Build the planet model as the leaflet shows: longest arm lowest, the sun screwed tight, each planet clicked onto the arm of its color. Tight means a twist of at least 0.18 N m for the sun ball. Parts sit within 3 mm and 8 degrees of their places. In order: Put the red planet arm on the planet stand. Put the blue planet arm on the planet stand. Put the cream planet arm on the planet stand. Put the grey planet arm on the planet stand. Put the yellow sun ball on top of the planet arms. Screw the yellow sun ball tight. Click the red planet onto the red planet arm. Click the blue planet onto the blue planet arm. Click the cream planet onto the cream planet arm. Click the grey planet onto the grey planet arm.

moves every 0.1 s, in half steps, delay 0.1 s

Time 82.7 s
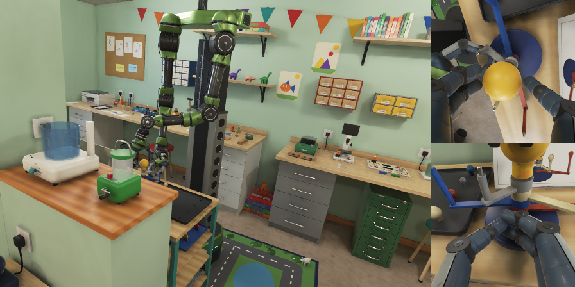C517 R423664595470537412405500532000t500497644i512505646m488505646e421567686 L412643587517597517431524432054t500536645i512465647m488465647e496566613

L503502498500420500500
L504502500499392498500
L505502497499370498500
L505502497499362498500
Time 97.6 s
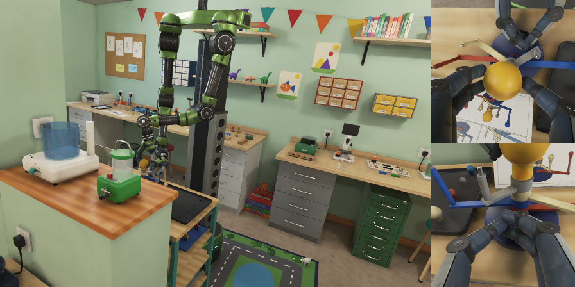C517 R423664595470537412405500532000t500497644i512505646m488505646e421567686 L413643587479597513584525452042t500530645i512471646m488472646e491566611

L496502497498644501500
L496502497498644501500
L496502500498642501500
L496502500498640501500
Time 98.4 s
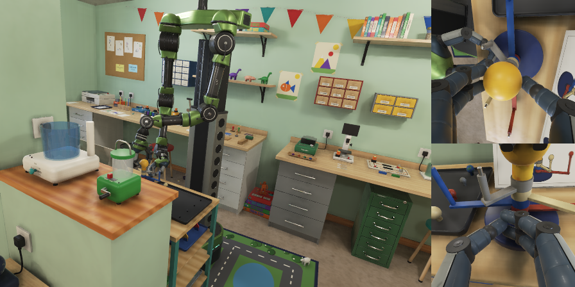C517 R423664595470537412405500532000t500497644i512505646m488505646e421567686 L412643587515597520443525422042t500530645i512471646m488472646e495566612

hold
L502502499500508500500
hold
hold
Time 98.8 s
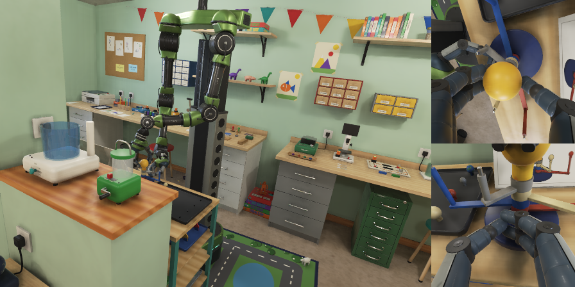C517 R423664595470537412405500532000t500497644i512505646m488505646e421567686 L412643587517597517431524432042t500530645i512471646m488472646e496566613

Lt500492499i500507499m500506499
Lt500497500i500502500m500502500
L500500500t500501500i500499500m500499500
Lt500502500i500498500m500498500
Lt500503500i500497500m500497500
Lt500504500i500496500m500496500
Lt500504500m500495500
Li500497500
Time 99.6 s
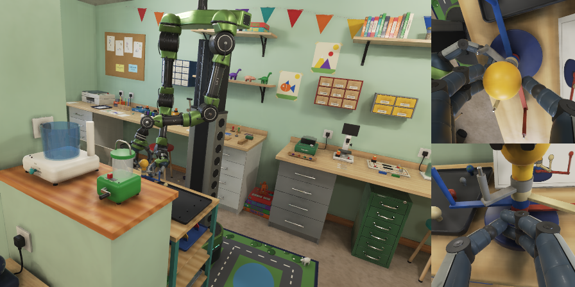C517 R423664595470537412405500532000t500497644i512505646m488505646e421567686 L412643587517597517431524432050t500534645i512467647m488468647e495566613

hold
hold
L502502499500496500500
L502502499500480500500
L503502498500456500500
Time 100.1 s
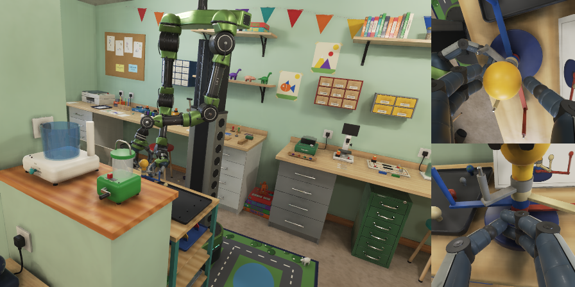C517 R423664595470537412405500532000t500497644i512505646m488505646e421567686 L412643587517597517432524431054t500536645i512465647m488465647e495566613

L503504498500422500500
L506504499500392500500
L506502499500370500500
L505502497500360500500
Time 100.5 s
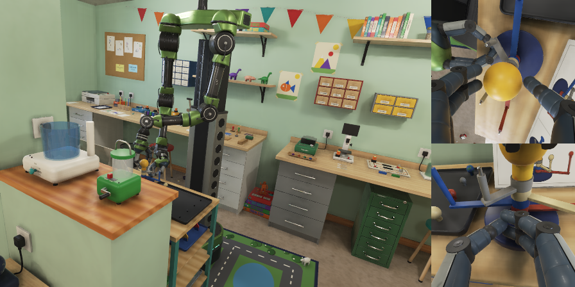C517 R423664595470537412405500532000t500497644i512505646m488505646e421567686 L413643587508597524469525408054t500536645i512465647m488465647e495566612

L503502498500358500500
L503502498499358498500
L504502500499358498500
L504500503499356498500
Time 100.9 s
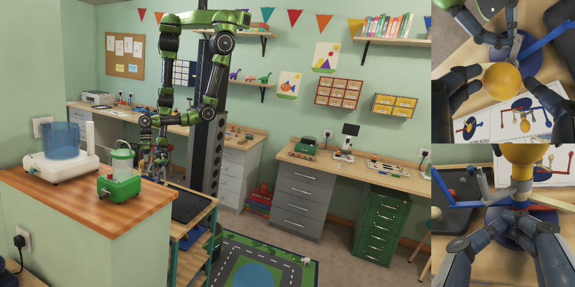C517 R423664595470537412405500532000t500497644i512505646m488505646e421567686 L413643587488597522547525415054t500536645i512465647m488465647e493566612

L504502503500356500500
L504502503502356499500
L504502503502358499500
L502502503502358499500
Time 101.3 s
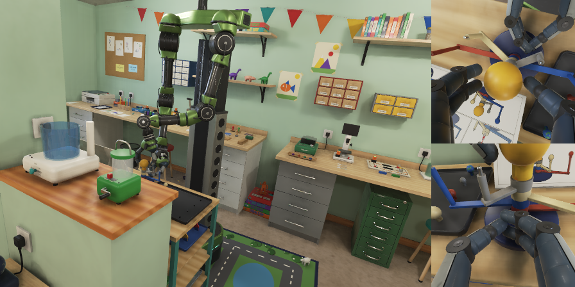C517 R423664595470537412405500532000t500497644i512505646m488505646e421567686 L413643587475597505594525478054t500536645i512465647m488465647e491566611

L502502503502358499500
L502502503502356499500
L500502504502356499500
L499502503502356499500
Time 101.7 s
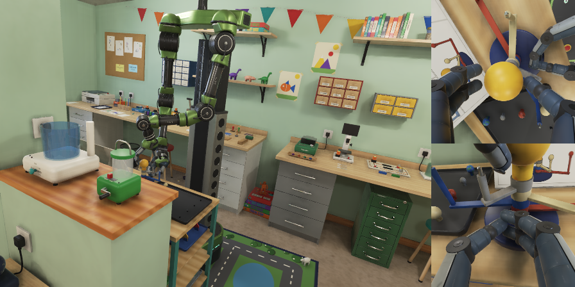C517 R423664595470537412405500532000t500497644i512505646m488505646e421567686 L413643587478597488585525546054t500536645i512465647m488465647e490565611

L499502503502356499500
L498500501502356499500
L499500503502356499500
L498502501501356502500
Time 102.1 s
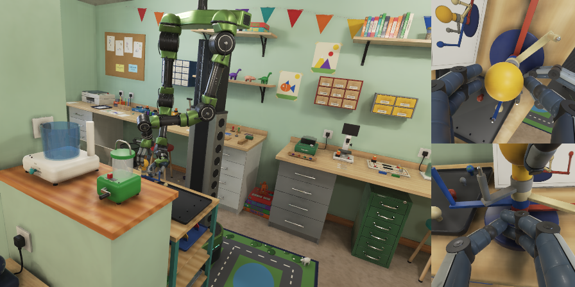C517 R423664595470537412405500532000t500497644i512505646m488505646e421567686 L412643587497597475513525596054t500536645i512465647m488465647e491566611

L498502501501358502500
L498502501501358502500
L497502499501360502500
L497502499501364502500
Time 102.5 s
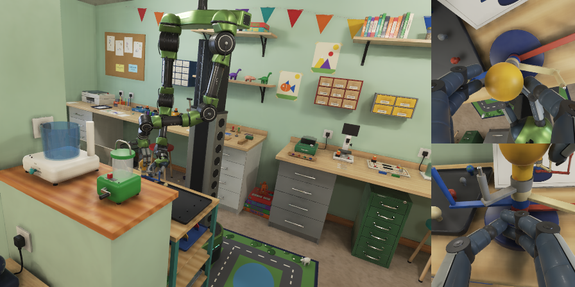C517 R423664595470537412405500532000t500497644i512505646m488505646e421567686 L412643587516597481437525574054t500536645i512465647m488465647e494566611

L497502499501386502500
L498502501501414502500
L500502500498448501500
hold
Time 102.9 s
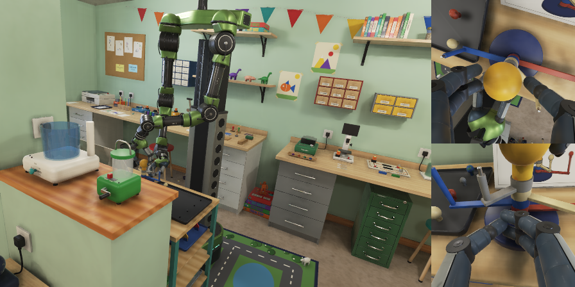C517 R423664595470537412405500532000t500497644i512505646m488505646e421567686 L412643587524597495406524522054t500536645i512465647m488465647e495566612

hold
hold
hold
Lt500496500i500504500m500504500
Lt500495500i500505500m500505500
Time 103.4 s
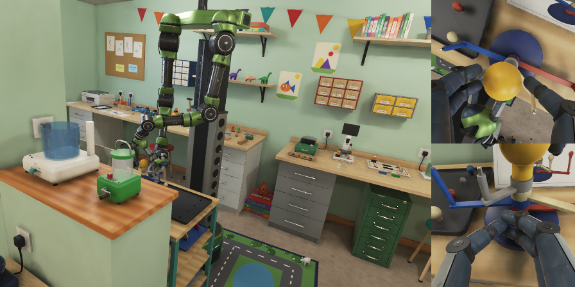C517 R423664595470537412405500532000t500497644i512505646m488505646e421567686 L412643587524597496404524516054t500536645i512465647m488465647e496566612

Li500505500m500505500
Lt500495500i500505500m500505500
Lt500501500i500505500m500505500
Lt500499500i500501500m500501500
Lt500495499i500503499m500503499
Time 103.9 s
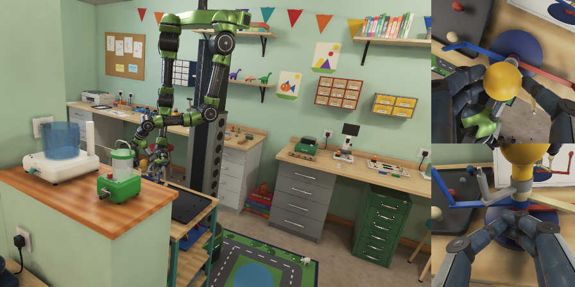C517 R423664595470537412405500532000t500497644i512505646m488505646e421567686 L412643587524597496404525516045t500533645i512470647m488471647e496566612

Lt500490498i500506498m500506498
L500502500500504500500t500488497i500508498m500508498
L501502502500520500500
L503500501500544500500t500489497i500509498m500508498
L504500503500578500500
L504500503500608500500
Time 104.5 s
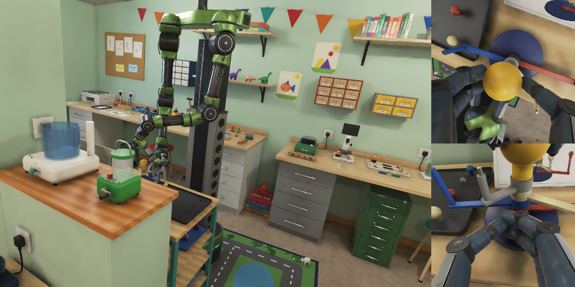C517 R423664595470537412405500532000t500497644i512505646m488505646e421567686 L412643587524597494406525522042t500530645i512471646m488471646e495566612

L504502503500630500500
L505502502503640501500
L505500502502644499500
L507500501502644499500
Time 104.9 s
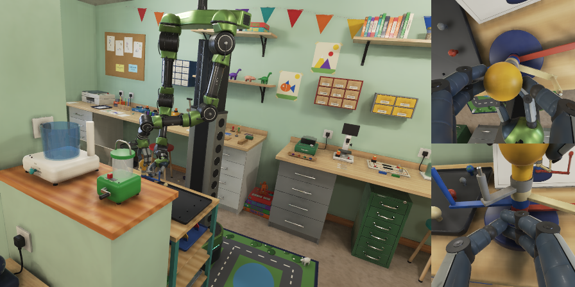C517 R423664595470537412405500532000t500497644i512505646m488505646e421567686 L412643587514597479443525578042t500531645i512472646m488472646e494566612

L506500499502644499500
L506502499502644499500
L505502497500644500500
L505502497499644498500
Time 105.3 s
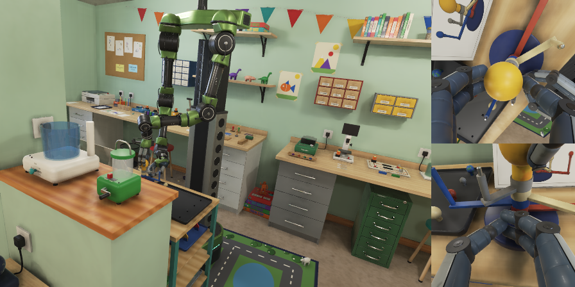C517 R423664595470537412405500532000t500497644i512505646m488505646e421567686 L413643587495597476520525595042t500531645i512472646m488472646e492566611

L504500495499644498500
L504500495499644498500
L503500494499644498500
L503500494499644498500
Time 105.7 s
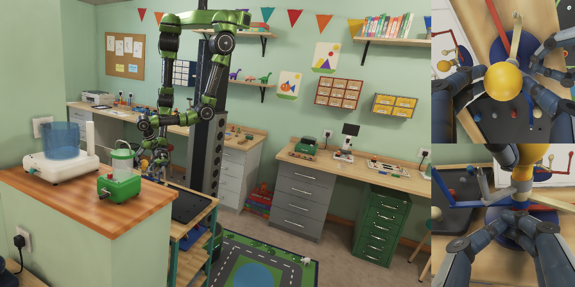C517 R423664595470537412405500532000t500497644i512505646m488505646e421567686 L413643587478597488584525549042t500531645i512472646m488472646e490565611

L502502495499644498500
L501502493497644499500
L499502494497644499500
L499500494498644501500
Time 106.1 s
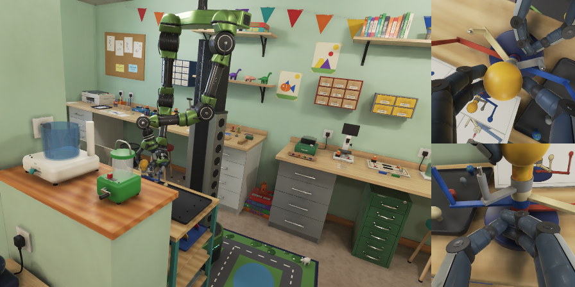C517 R423664595470537412405500532000t500497644i512505646m488505646e421567686 L413643587476597508592525471042t500531645i512472646m488472646e490565611

L498500497498642501500
L496500497498642501500
L496502497498644501500
L497502499498644501500
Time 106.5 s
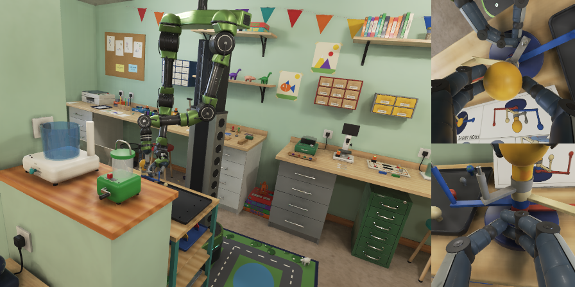C517 R423664595470537412405500532000t500497644i512505646m488505646e421567686 L413643587490597523541525412042t500531645i512471646m488472646e492566612

L497502499498642501500
L498500501498636501500
L498500501499616503500
L501502502499588503500
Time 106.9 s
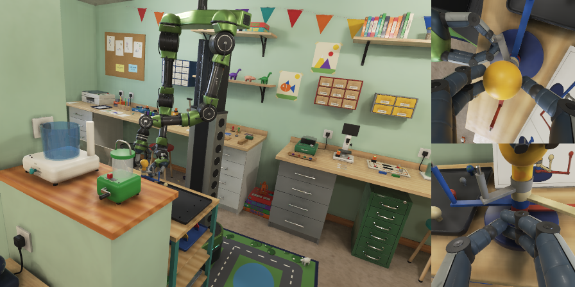C517 R423664595470537412405500532000t500497644i512505646m488505646e421567686 L412643587510597523463525410041t500530644i512470647m488472646e494566612

L504502500499554503500
L503502498
hold
hold
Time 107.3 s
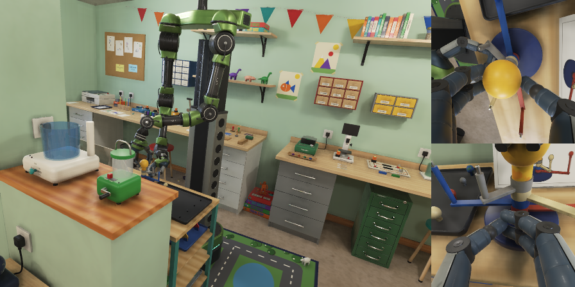C517 R423664595470537412405500532000t500497644i512505646m488505646e421567686 L412643587517597517432524431041t500529644i512470647m488472646e495566613

Lt500491498i500512497m500507499
hold
L505502497502504499500t500488497i500515496m500509498
L506504499502510499500t500487497m500510498
L506504499500518500500
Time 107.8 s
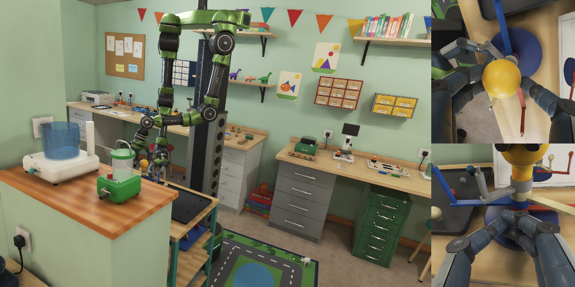C517 R423664595470537412405500532000t500497644i512505646m488504646e421567686 L411643587517597517431524432041t500529644i512469647m488472646e495566613

L506504499500526500500i500516496
R501510502 L508504498499530498500
L507504496501528497500
L507504496502522499500
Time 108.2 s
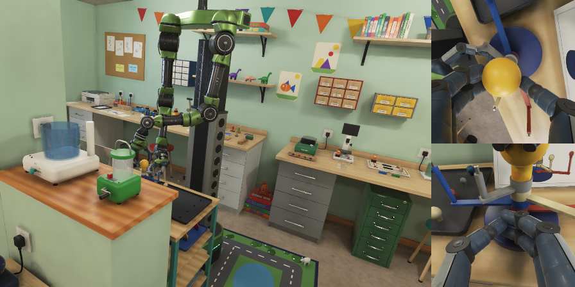C517 R423664595470537412405500532000t500496644i512505646m488503646e421567686 L411643587519597514422524442039t500528644i512469647m488473646e495566613

hold
hold
hold
L505504493499502498500
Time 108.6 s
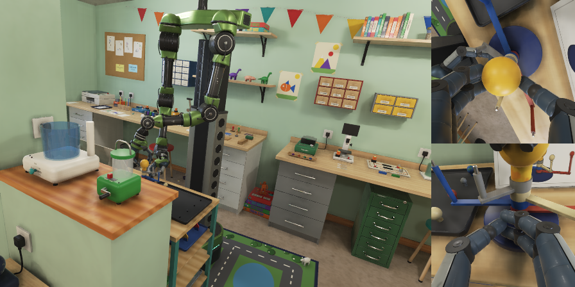C517 R423664595470537412405500532000t500496645i512505646m488503645e421567685 L411643588520597514419524447039t500527644i512468647m488474646e496566613

Rm500502501
Rt500501500
L506504494
Rt500500499
Lt500492498i500514497m500506499
Lt500497499i500505499m500502499
Ri500499500 Lt500501500i500499500m500499500
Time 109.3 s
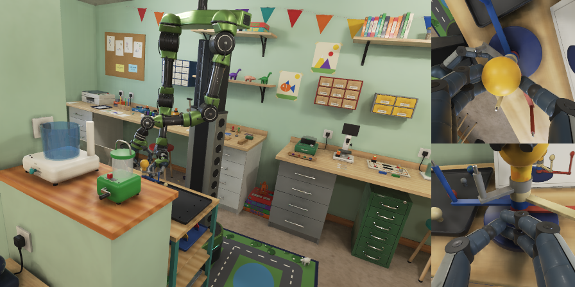C517 R423664594470537412405500532000t500495644i512504646m488502645e421567685 L412643587520597513419524447039t500527644i512468647m488473646e496566613

Lt500502500i500498500m500498500
Lt500504500i500497500m500497500
Rm500503501 Lt500505500i500496500m500497500
Lt500506501i500496500m500495500
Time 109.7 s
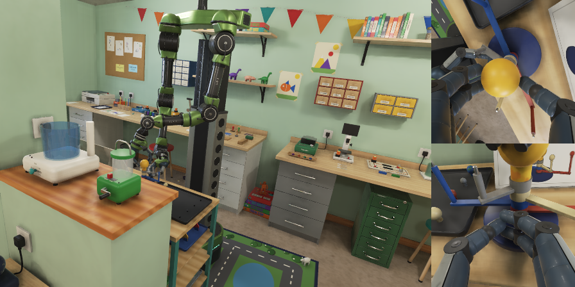C517 R423664594470537412405500532000t500495644i512504646m488502645e421567685 L412643587520597512418524448044t500529644i512466647m488469646e496566613

Lt500505501i500499500m500495500
Lt500504501i500501500
Lm500498501
hold
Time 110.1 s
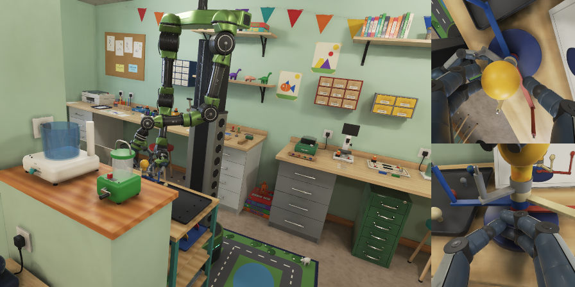C517 R423664594470537412405500532000t500495644i512504646m488503645e421567686 L412643587520597513418524448055t500536645i512463647m488464646e496566613

L501500502m500501500
L501498502
L501484502
L503466498
L514440488499494503500
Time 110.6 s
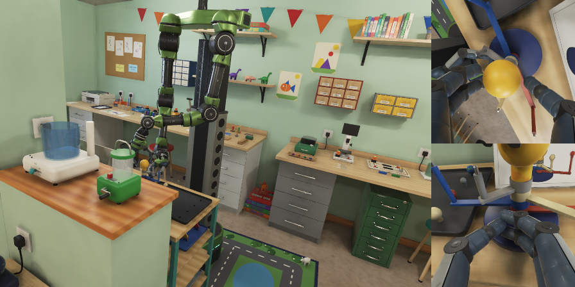C517 R423664594470537412405500532000t500495644i512504646m488503645e421567685 L412642587521597513418524448055t500536645i512464647m488465647e496566613

L529426470498484505500
Rm500503501 L557444443499470510500
L581478420498460513500
L599512406496452514500
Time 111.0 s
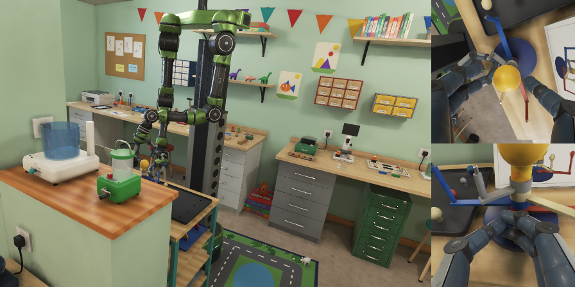C517 R423664594470537412405500532000t500495644i512504646m488503645e421567685 L418632581515598514423521439055t500536645i512464647m488465646e501567614

L600534403494450515500
L590556411492454514500
L577574425492462511500
L557592443492472507500
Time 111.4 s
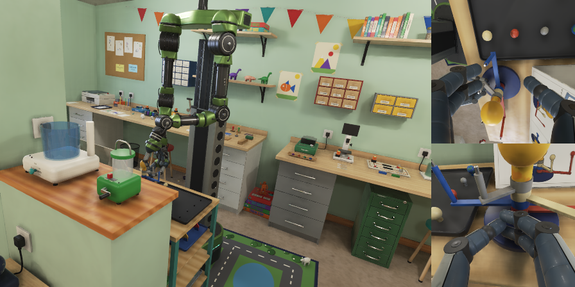C517 R423664594470537412405500532000t500495644i512504646m488503645e421567685 L433637565503599514441513420055t500536645i512464647m488465646e511566620

L540598461493480504500
L522590478495488503500
L510570490
L503542498
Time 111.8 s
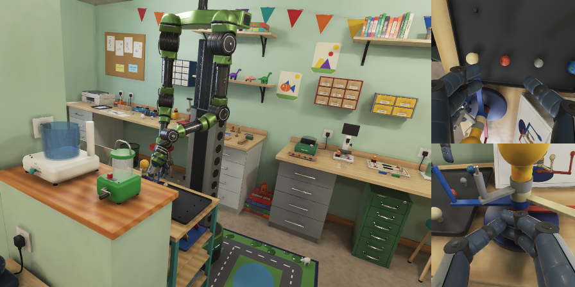C517 R423665594470537412405500532000t500495644i512504646m488503645e421567685 L440651558499599512450510414055t500536645i512464647m488465646e511566621

hold
L501508502
hold
hold
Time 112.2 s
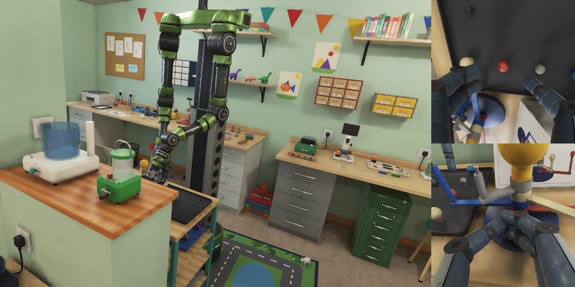C517 R423665594470537412405500532000t500495644i512504646m488503645e421567685 L440656558498599511451509413055t500536645i512464647m488465646e509566620

hold
hold
hold
Rt500500499 L498502501
Rt500500499
Rt500501500
Rt500500501
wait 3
L501504502t500492500i500509500m500508500
L501508502t500488500i500512500m500512500
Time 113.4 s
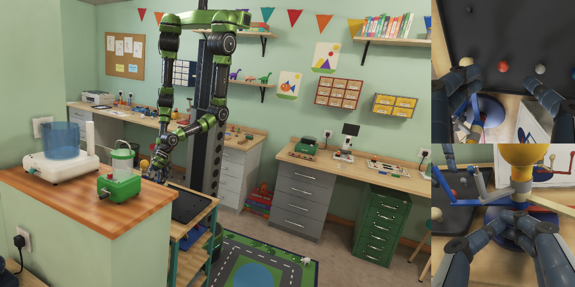C517 R423665594470537412405500532000t500495644i512504646m488503645e421567685 L440656558498599511451509413054t500536645i512464647m488465646e509566620

L501512502t500488500i500512500m500512500
L499516503t500495500i500504499m500504500
L499522503t500495499i500505499m500504499
L502526503t500497500i500504500m500503500
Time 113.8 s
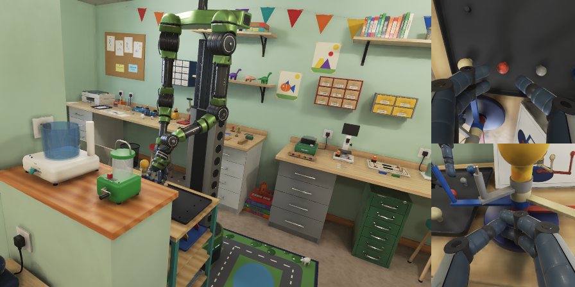C517 R423665594470537412405500532000t500495644i512504646m488503645e421567685 L440658558498599511451509413032t500525645i512475647m488476647e509566619

L501526502t500497499i500503499
L501524502t500492498i500507499m500507499
Rt500501500 L501522502t500500501i500501500m500501500
L501520502t500495499i500504499m500504499
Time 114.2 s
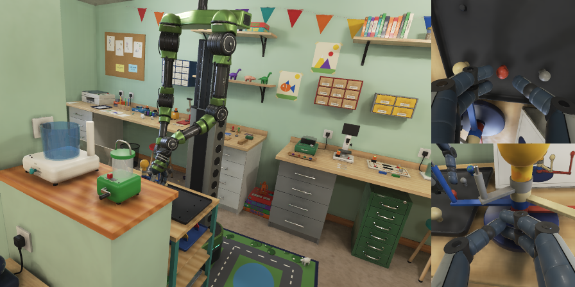C517 R423665594470537412405500532000t500495644i512504646m488503645e421567685 L440662558498599511451509413022t500519644i512480646m488480646e508567618

Rm500502501 L501518502t500503502i500498501m500499501
L500516500t500496499i500503500m500503500
L500514500t500502501i500499501m500499501
L500512500
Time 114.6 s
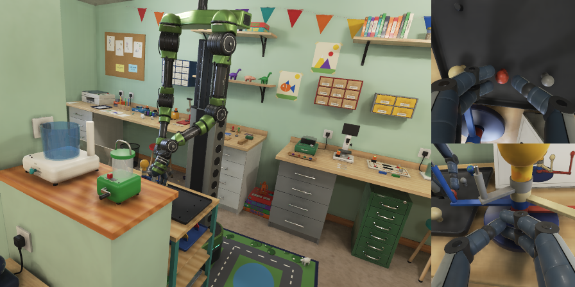C517 R423665594470537412405500532000t500495644i512504646m488503645e421567685 L440665558498599511451509413020t500519645i512481646m488482646e507567617

hold
hold
hold
Lt500496500i500504500m500505500
Lt500495500i500505500
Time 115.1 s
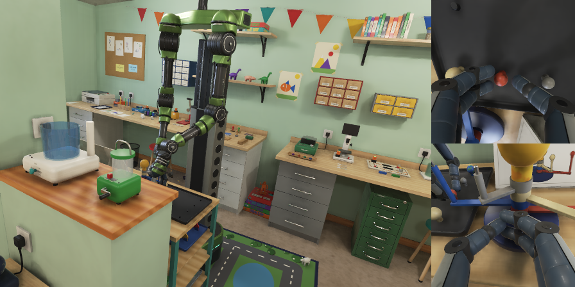C517 R423665594470537412405500532000t500495644i512504646m488503645e421567685 L440666558498599511451509413022t500520645i512481647m488481647e506567617

Lt500495500m500505500
Lt500495500i500505500m500506500
Lt500495500i500505500m500505500
Lt500497500i500505500m500506500
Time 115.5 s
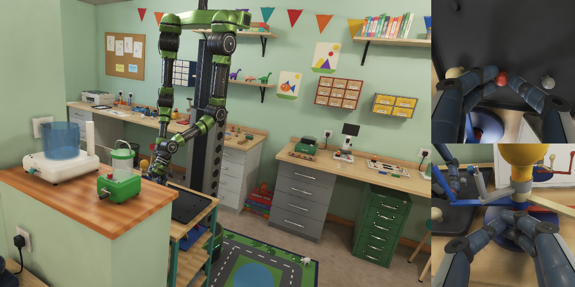C517 R423665594470537412405500532000t500495644i512504646m488503645e421567685 L440666558498599511451509413011t500515646i512486647m488486647e506567617

Lt500498499i500501499m500502499
Lt500495498i500503499m500504498
L499500503t500493497i500504498m500505497
L499482503
L499458503
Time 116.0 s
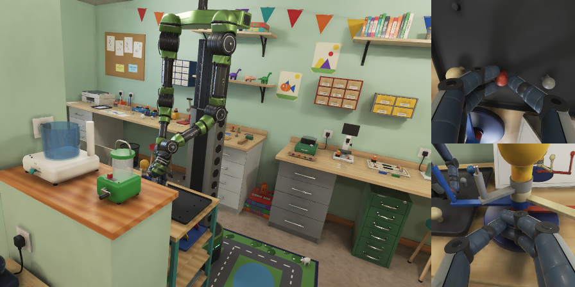C517 R423665594470537412405500532000t500495644i512504646m488503645e421567685 L440665558498599511451509413009t500514646i512487647m488487647e506567617

L494420506i500505498
L485388511500504500500
R498510505 L468368525500510500500
R498512505 L447366541500518500500
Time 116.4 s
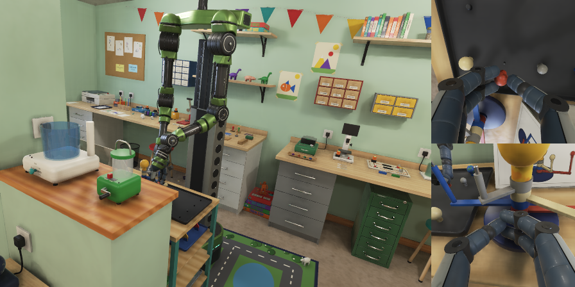C517 R423665594470537412405500532000t500495644i512504646m488503645e421567685 L439654559498599511451509413009t500513645i512487647m488488647e510566620

R498514505 L421382560502524499500
R498516505 L399404574502532499500
L383434586502536499500
L374456593502540499500
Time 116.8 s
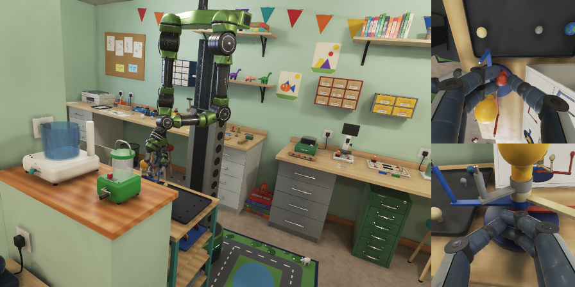C517 R423665594470536412405500532000t500495644i512504646m488503645e421567684 L430635566499599511443508419009t500513645i512487647m488488647e512566620

L368474596502540499500
R499516507 L366482600502542499500
L366486600501542502500
L367490599501542502500
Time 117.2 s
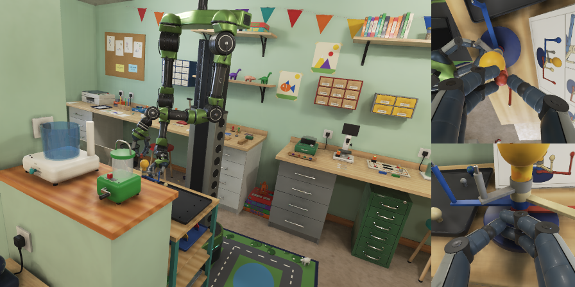C517 R423665594470536412405500532000t500495644i512504646m488503644e421567684 L410628581502599511426509433009t500513645i512487647m488488647e501567614

L380516590501536502500
L399542574503530501500
L434562550503520501500
L464562527501512502500
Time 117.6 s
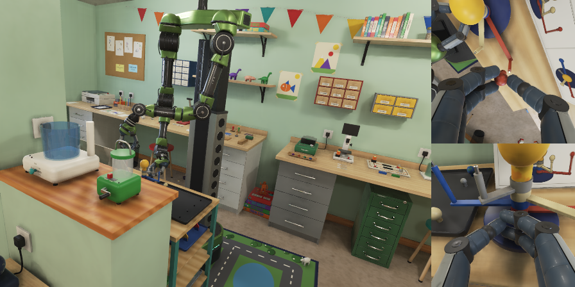C517 R423665594470536412405500532000t500495644i512504646m488503644e421567684 L386628598505599510412509454009t500513645i512487647m488488647e484564612

L487544510
Rm500503502
L500508500
hold
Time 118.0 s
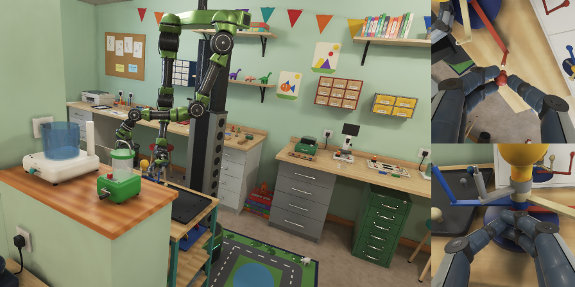C517 R423665594470536412405500532000t500495644i512504646m488503644e421567684 L382636601505599510410509458009t500513645i512487647m488488647e479563612

hold
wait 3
L501502497
hold
hold
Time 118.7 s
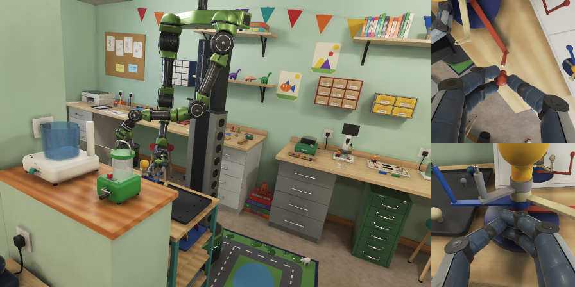C517 R423665594470536412405500532000t500495644i512504646m488503644e421567684 L382637601505599510409509458009t500513645i512487647m488488647e479563612

hold
L502514499504500495500
L503526498507500492500
L503530498507500492500
L503526498
